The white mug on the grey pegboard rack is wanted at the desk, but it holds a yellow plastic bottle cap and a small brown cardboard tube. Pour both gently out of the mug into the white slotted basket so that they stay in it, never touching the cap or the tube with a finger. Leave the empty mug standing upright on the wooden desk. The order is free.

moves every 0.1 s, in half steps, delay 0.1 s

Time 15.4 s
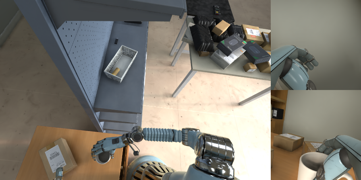C562 R476737259484585450402479495081t515540629i524637628m506638628r489634623l473636607e593695284 L442623239472483595596501528108t516477626i525345627m507345627r489344622l472344603e499673147

R502532500500500500500
R502522500
R500514502
R500508502
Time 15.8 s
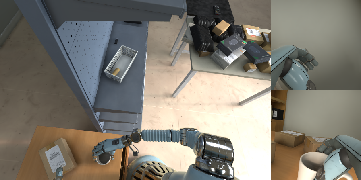C562 R476745259484584449403478495081t515540629i524637628m506638628r488634623l473636607e591695284 L442623239472483595596501528108t516477626i525345627m507345627r489344622l472344603e499673147

R500504500
R502504500
hold
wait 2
R502502498t501509501i499490501m500494500r501497500
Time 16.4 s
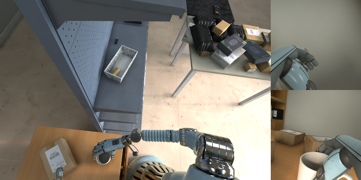C562 R476746259484584449403478495081t515540629i524637628m506638628r489634623l473636607e590695284 L442623240472483595596501528108t516477626i525345627m507345627r489344622l472344603e499673147

R502500498t500501500i500500501m500500501r500500501
Rt500499500i500502500m500502500r500502500l500502500
Rt499495499i500504500m500504500r500504500l500504500
Rt500489498i500513500m500512499r500517499l500511501
